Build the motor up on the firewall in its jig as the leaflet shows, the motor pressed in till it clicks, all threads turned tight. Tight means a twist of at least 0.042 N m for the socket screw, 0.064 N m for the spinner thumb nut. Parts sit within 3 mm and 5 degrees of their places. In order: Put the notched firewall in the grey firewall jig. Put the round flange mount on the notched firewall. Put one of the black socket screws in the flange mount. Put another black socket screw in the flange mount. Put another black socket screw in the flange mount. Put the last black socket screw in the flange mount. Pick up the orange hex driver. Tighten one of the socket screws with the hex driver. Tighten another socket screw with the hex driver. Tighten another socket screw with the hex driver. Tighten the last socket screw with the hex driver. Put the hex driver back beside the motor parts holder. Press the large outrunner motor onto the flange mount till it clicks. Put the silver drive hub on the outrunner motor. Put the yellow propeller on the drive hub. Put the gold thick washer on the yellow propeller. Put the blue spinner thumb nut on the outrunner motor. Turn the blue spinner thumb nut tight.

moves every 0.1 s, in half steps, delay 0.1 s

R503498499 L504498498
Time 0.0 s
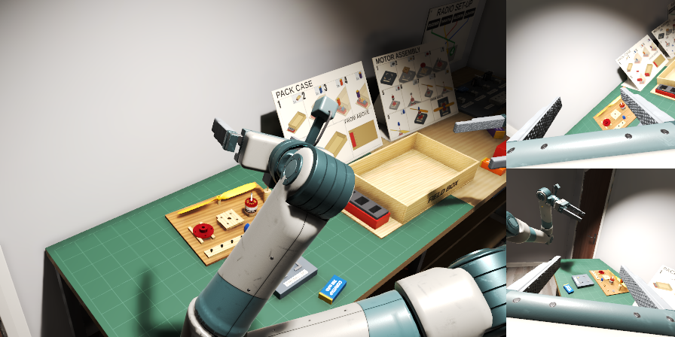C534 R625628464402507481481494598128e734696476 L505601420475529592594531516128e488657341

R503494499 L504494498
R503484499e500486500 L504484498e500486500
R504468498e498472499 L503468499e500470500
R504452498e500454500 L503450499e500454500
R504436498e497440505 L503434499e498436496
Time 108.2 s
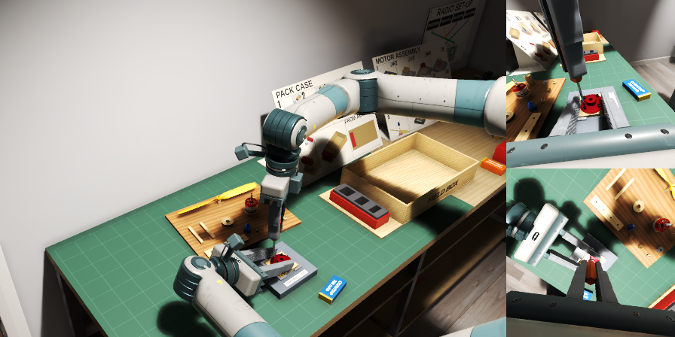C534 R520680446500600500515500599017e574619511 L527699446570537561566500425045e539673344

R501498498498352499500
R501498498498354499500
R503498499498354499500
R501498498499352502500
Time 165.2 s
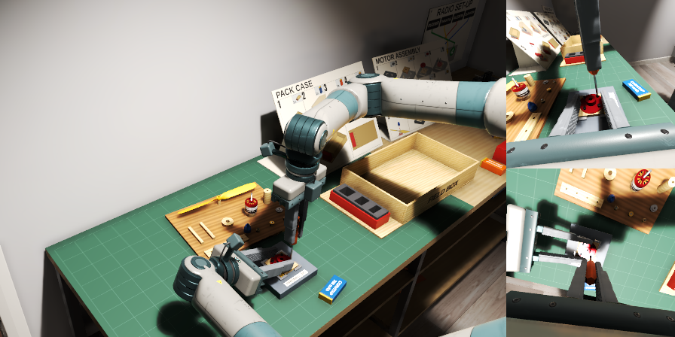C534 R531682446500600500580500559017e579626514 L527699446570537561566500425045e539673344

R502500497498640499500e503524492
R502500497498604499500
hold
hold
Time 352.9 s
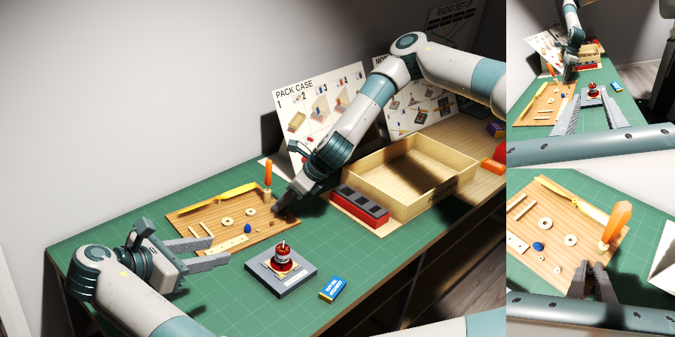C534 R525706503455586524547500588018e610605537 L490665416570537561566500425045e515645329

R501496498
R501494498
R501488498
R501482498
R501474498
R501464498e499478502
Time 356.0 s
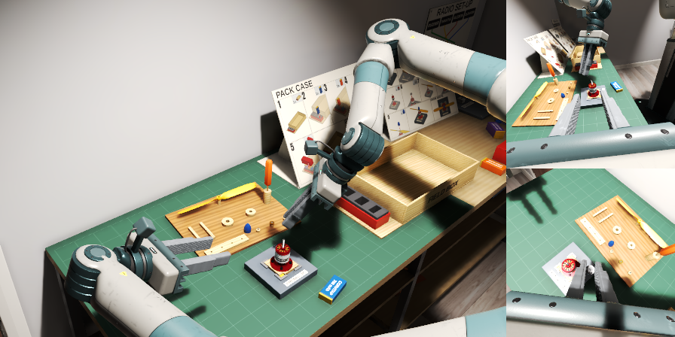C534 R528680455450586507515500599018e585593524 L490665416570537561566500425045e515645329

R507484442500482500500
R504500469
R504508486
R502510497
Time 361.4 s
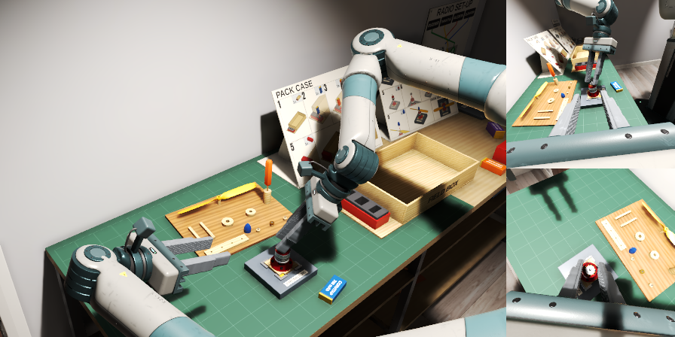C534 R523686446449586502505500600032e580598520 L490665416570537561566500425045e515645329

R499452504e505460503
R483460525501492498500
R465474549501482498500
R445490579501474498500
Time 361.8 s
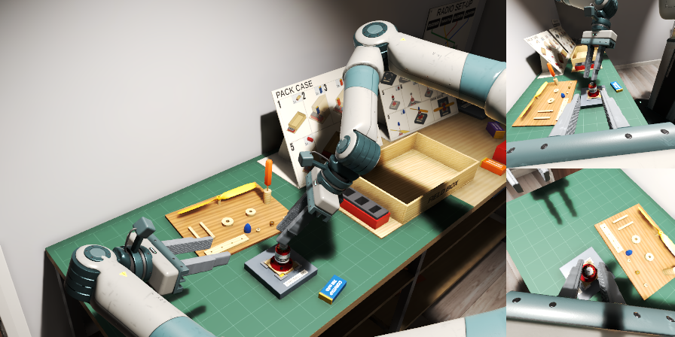C534 R522680448450586502504500600032e582592523 L490665416570537561566500425045e515645329

R433498597499470497500e569464548
R427500610499470497500e561464538
R423500612498470499500e549462528
R422500614500470500500
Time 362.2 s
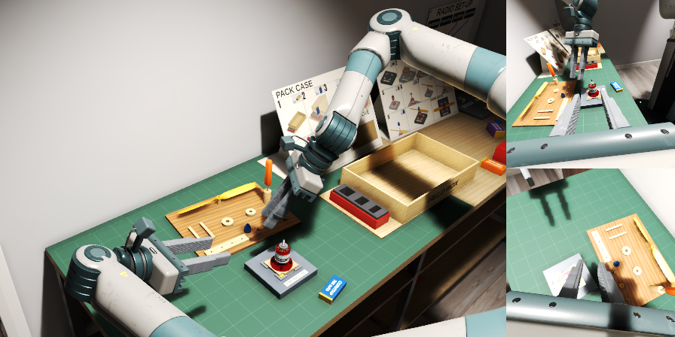C534 R513681462452587494489500599032e592587529 L490666416570537561566500425045e515646329

R422500614500468500500
R421500616500468500500e513504509
R421502616500468500500e504520505
R422510614500470500500
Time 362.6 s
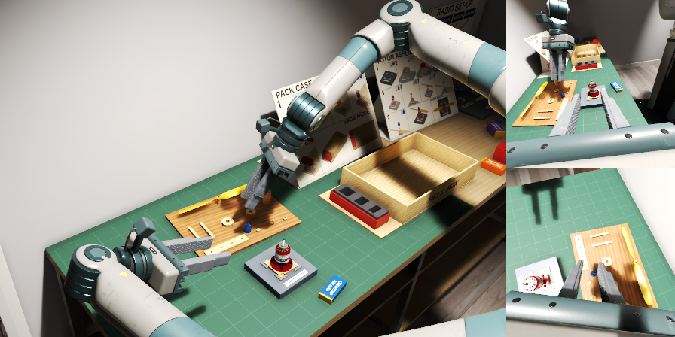C534 R499681482455588485470501596032e596585531 L490665416570537561566500425045e515645329

R426518612503468499500
R429528604503468499500
R435536594503468499500
R451546573503468499500
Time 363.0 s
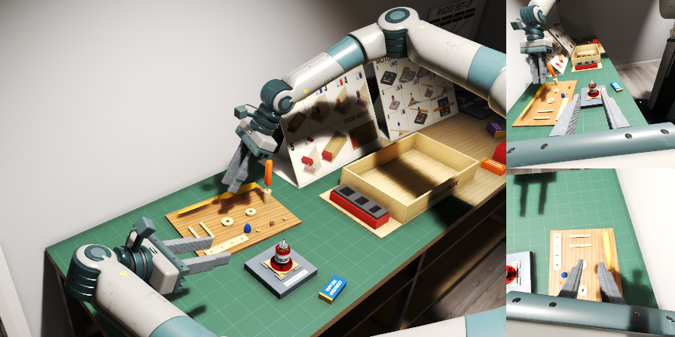C534 R489684497458589479457501590032e593593530 L490665416570537561566500425045e516645329

R466550552502470501500
R483546529502478501500
R494538513
R499526502
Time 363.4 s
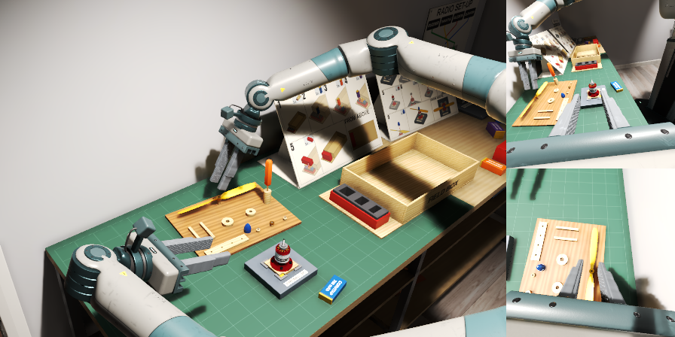C534 R484692506462589473444501583032e589602527 L490665416570537561566500425045e516645329

R501518498
hold
hold
hold
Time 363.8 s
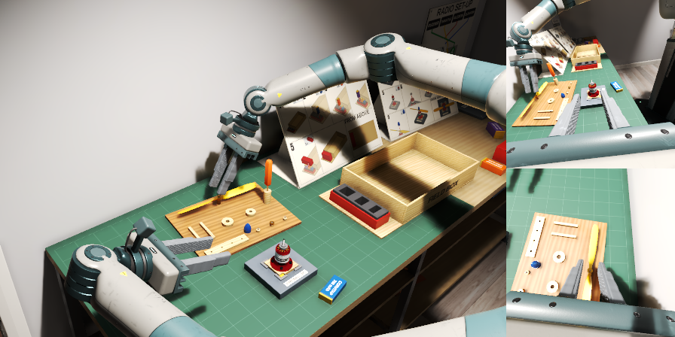C534 R484695506462589474443500582032e589604527 L490665416570537561566500425045e516645329

hold
hold
hold
R502496497
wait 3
R499510497
R499522497
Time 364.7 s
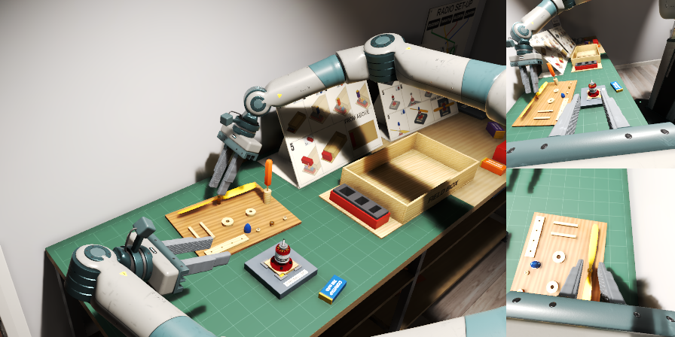C534 R483696506462589474443500582032e589604527 L490665416570537561566500425045e516645329

R498532496
R499530497
R499524497
R499516497
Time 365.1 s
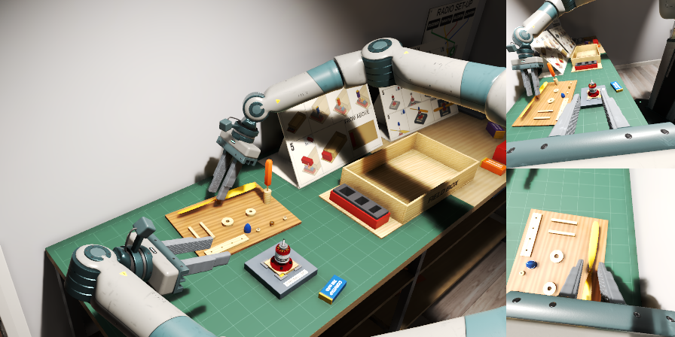C534 R483700506462589474443500582032e588607525 L490665416570537561566500425045e515645329

R502510497
R502506497
hold
hold
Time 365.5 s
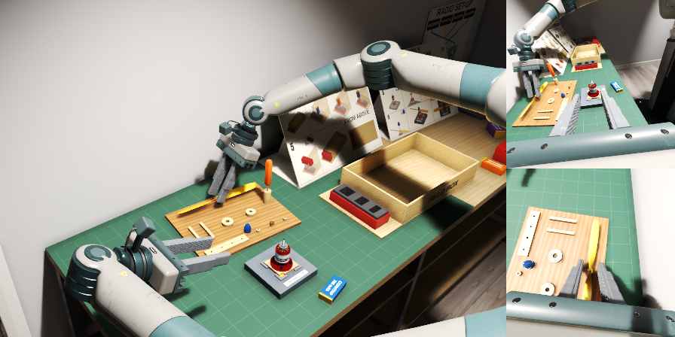C534 R483702506462589474443500582032e587608525 L490665416570537561566500425045e516645329

hold
R502498497500500500493
hold
R502498497500500500493
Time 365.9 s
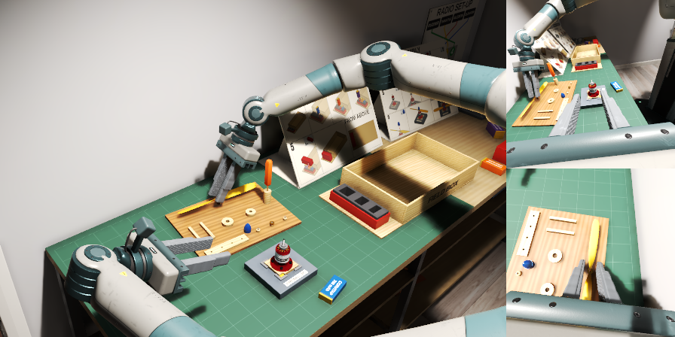C534 R483702506462589474443500582025e587608525 L490665416570537561566500425045e516645329

hold
R503498499500500500493
hold
R503496499500500500495
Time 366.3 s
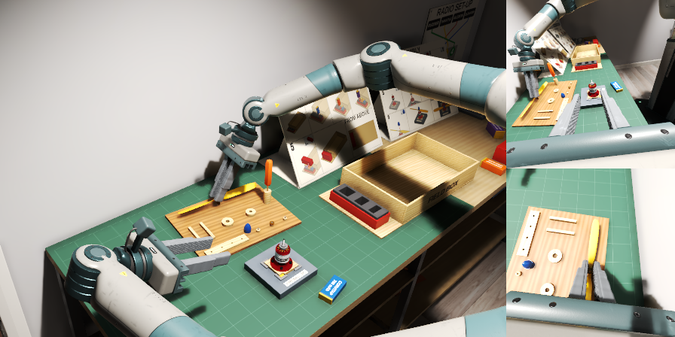C534 R483702506462589473443500582012e587608525 L490665416570537561566500425045e516645329

hold
R501494498
R501490498500500500504
R502484497
R502476497
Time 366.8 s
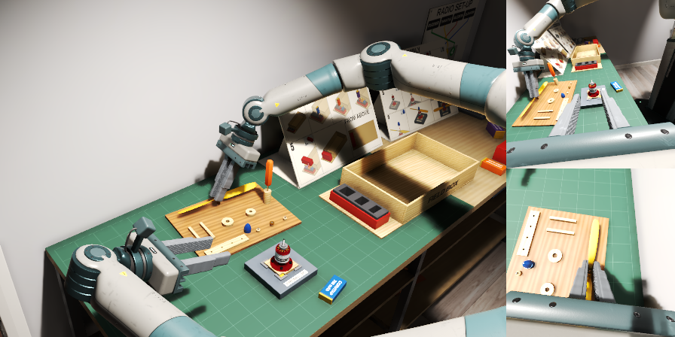C534 R483701506462589473443501582012e587608525 L490665416570537561566500425045e516645329

R502464497
R501452498
R501452498
R501464498
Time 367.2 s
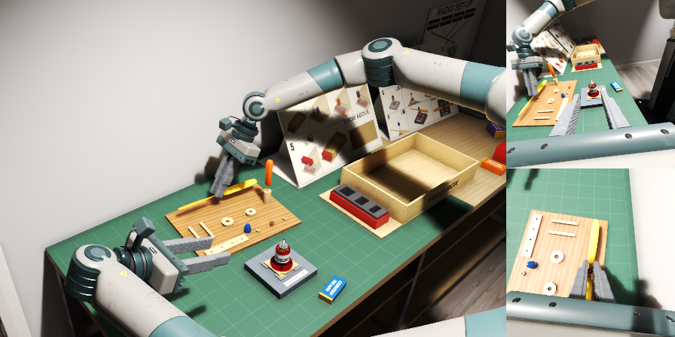C534 R483697506462589474443500582012e588604526 L490665416570537561566500425045e516645329

hold
hold
hold
hold
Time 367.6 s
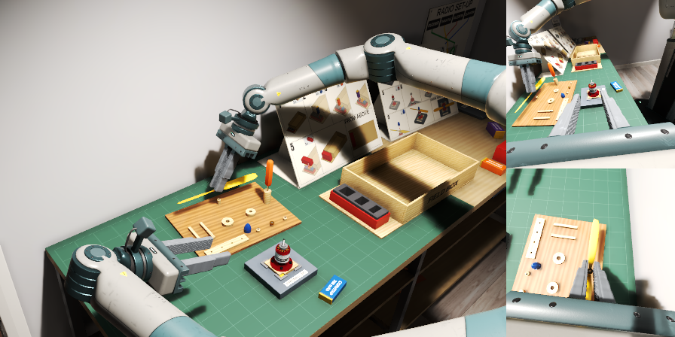C534 R483694506462589473443501582012e589603526 L490665416570537561566500425045e516645329

R498484474
R494470451
R491460427e472466484
R490454417
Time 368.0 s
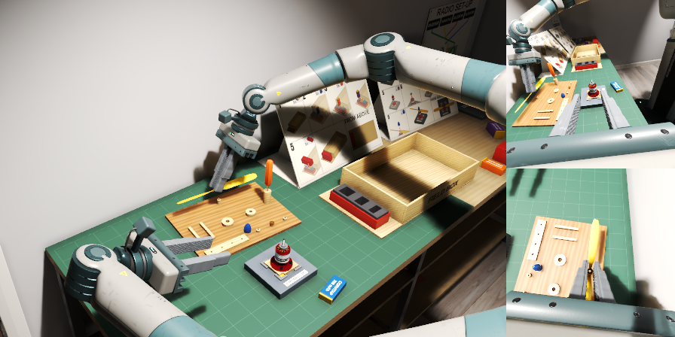C534 R482691501462589473443501582012e588601526 L490665416570537561566500425045e516645329

R491446408500496500500
R499438401500494500500
R525440401500492500500
R557444403500492500500
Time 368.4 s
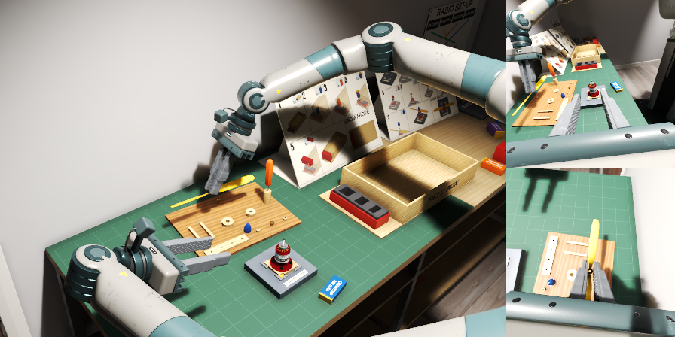C534 R481682487463589473442500581012e585593524 L490666416570537561566500425045e516645329

R582452408500492500500
R596458410498490499500
R600462410498490499500e529452514
R600464410498490499500e527458513
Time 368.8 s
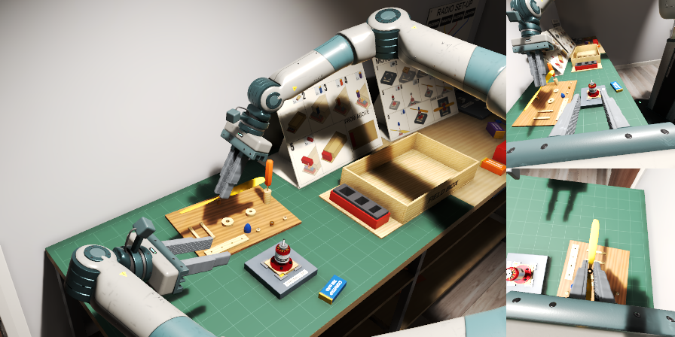C534 R492676475463589472439500579012e590586527 L490665416570537561566500425045e516645329

R602466412498492499500e523456508
R602470412499492497500e519468508
R602484419499492497500e514478504
R595498429499490497500
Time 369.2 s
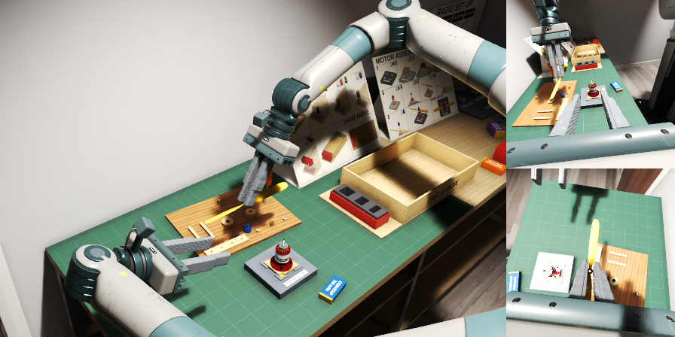C534 R506672461465589470435500576012e594579529 L490665416570537561566500425045e515645329

R578510448
R559518465
R543524478
R535528487
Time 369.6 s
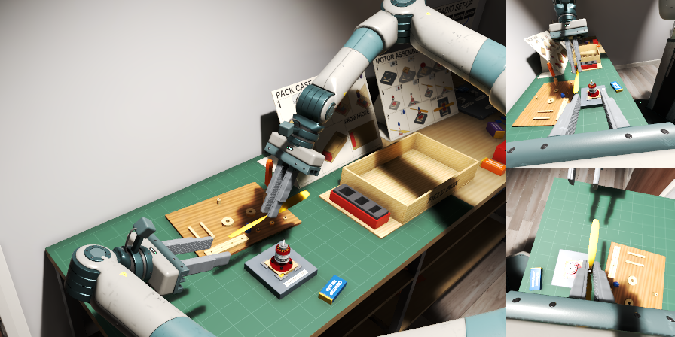C534 R518673453467589469433501574012e595580530 L490665416570537561566500425045e515646329

R524526492
R515524496
R507518497
R504512498
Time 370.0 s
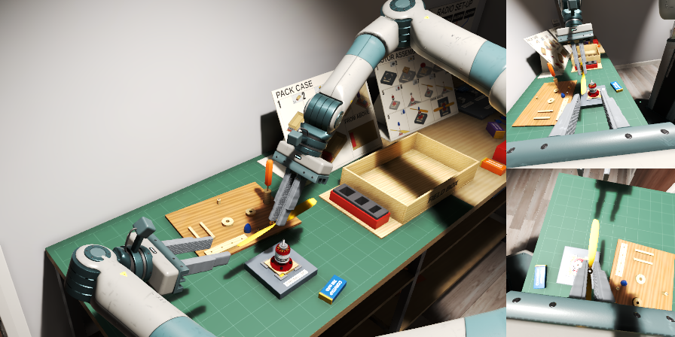C534 R521678452467589468432501574012e596583530 L490665416570537561566500425045e515646329

R501506498
hold
hold
hold
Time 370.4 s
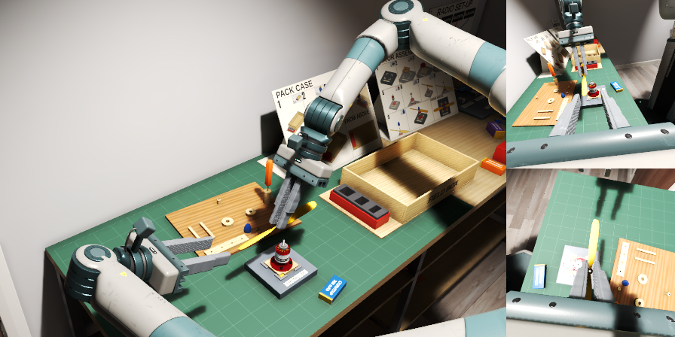C534 R521679452467589468432501574012e596583530 L490665416570537561566500425045e515646329

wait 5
R509502479
R513504463
R514504454e469506482
R514504457e472506484
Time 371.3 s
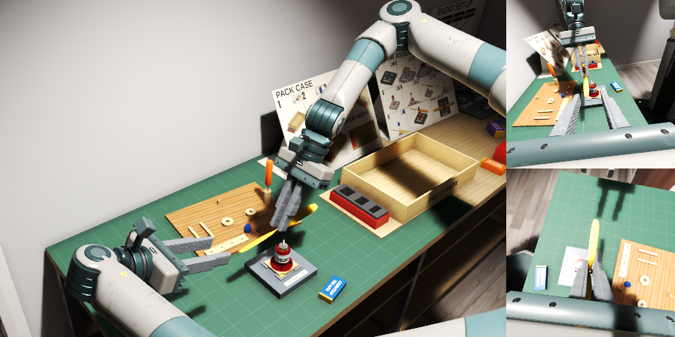C534 R522680449467589468433501574012e594584529 L490665416570537561566500425045e515645329

R509504468e479506488
R510504478e483506489
R506502487
R506502492
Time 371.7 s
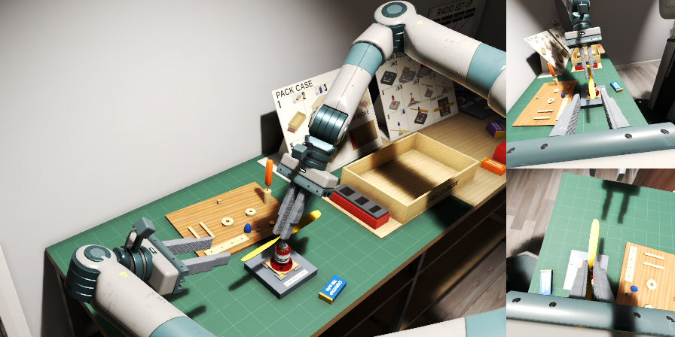C534 R523681445467589469433501574012e591585528 L490666416570537561566500425045e515645329

hold
hold
R502502497
R502504497
R501506498
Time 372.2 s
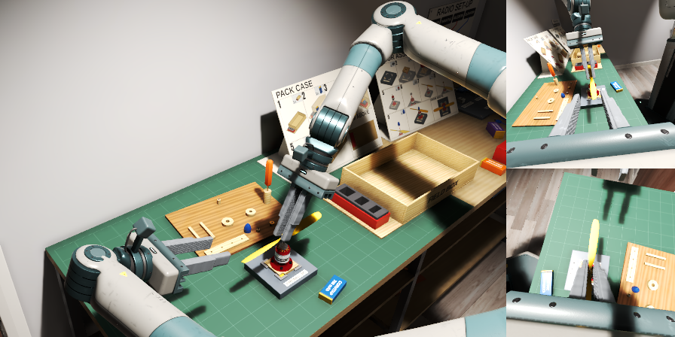C534 R523681444467589468432501574012e591585528 L490665416570537561566500425045e515645329

R501506498
R501508498
R501508498
hold
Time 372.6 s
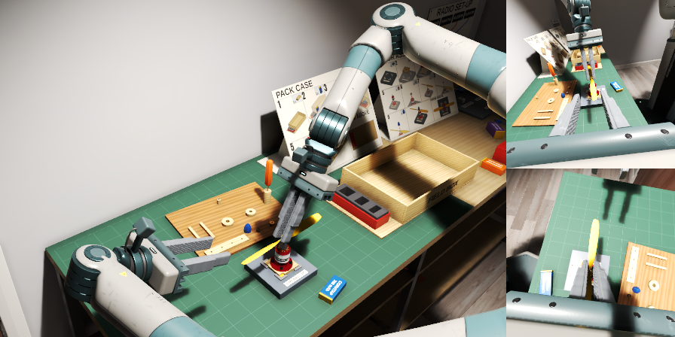C534 R523682444467589468432501574012e590586528 L490665416570537561566500425045e515645329

hold
hold
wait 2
R503498499501500503500
R504502498
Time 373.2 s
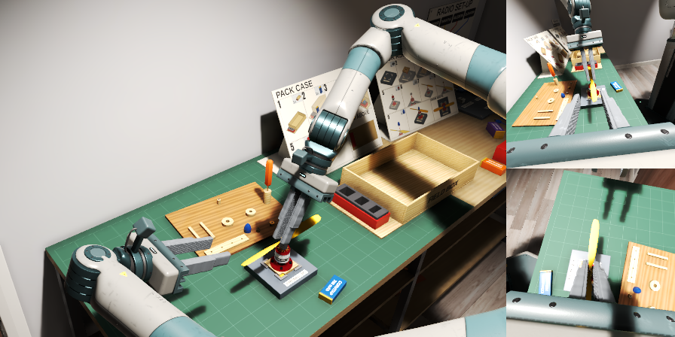C534 R523683444467589468432501574012e590586528 L490665416570537561566500425045e515645329

R504508498
R504512498
R501516498
R501514498
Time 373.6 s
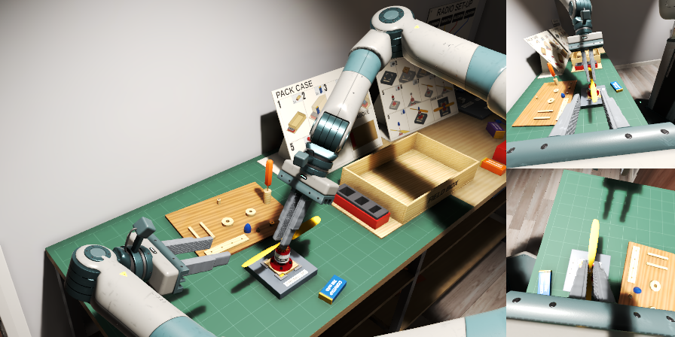C534 R523685444466589469432500574012e591588528 L490665416570537561566500425045e515645329

R501512498
hold
hold
R503500499500500500514
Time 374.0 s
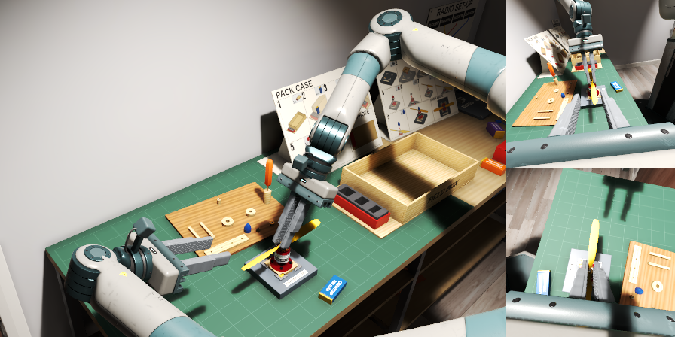C534 R523686444466589468432500574012e590589528 L490665416570537561566500425045e515645329

hold
hold
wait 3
R502494497
R502490497
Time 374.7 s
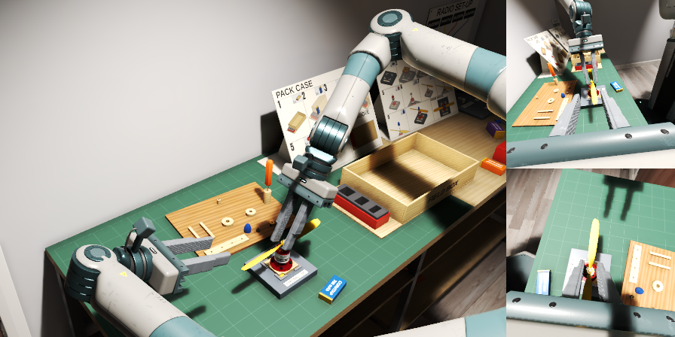C534 R523686444466589468432500574026e590590528 L490665416570537561566500425045e515645329

R501484498
R501478498
R501468498e498472496
R502460501501502498500e499466497
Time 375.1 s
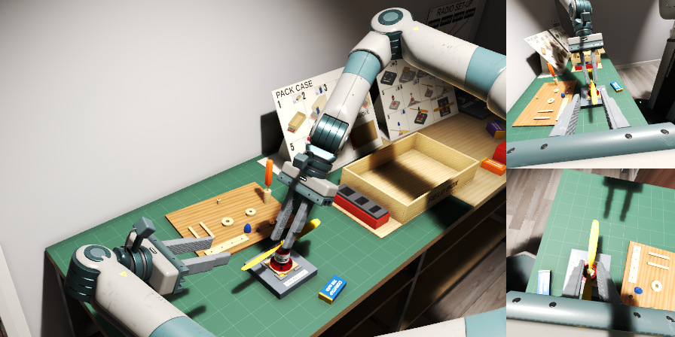C534 R523684444466589468432500574026e591588528 L490665416570537561566500425045e515645329

R502468516506514494500e496466495
R500482533512528489500
R499498552515538484500
R497504565515544481500
